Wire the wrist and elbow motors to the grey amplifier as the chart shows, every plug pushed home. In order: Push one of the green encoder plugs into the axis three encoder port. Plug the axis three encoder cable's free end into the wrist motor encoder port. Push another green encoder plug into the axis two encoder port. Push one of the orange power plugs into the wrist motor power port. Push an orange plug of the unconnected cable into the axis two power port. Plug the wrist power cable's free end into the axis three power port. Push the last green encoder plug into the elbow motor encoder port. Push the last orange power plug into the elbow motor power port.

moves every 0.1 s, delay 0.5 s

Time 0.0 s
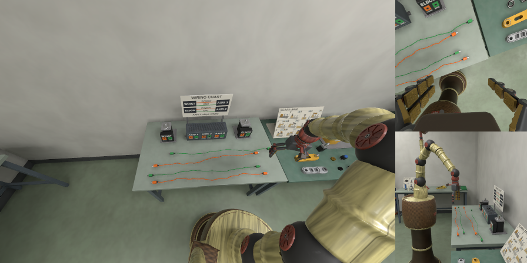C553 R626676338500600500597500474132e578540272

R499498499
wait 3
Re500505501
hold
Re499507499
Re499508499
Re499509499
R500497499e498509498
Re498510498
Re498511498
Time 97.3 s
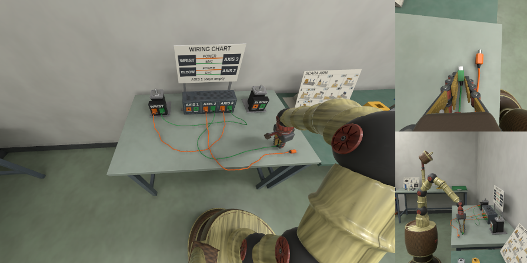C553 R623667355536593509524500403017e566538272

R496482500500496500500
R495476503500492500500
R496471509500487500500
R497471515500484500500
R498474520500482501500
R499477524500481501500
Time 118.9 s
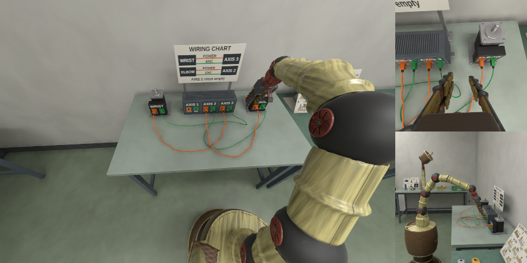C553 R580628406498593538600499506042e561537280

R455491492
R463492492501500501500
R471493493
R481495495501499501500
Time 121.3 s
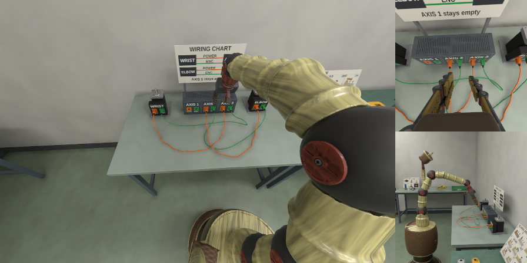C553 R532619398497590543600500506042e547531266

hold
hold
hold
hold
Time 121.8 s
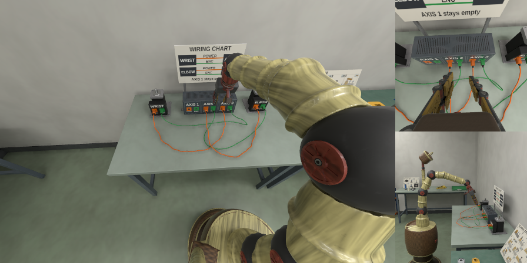C553 R532619398497590543600500506042e547531266

done
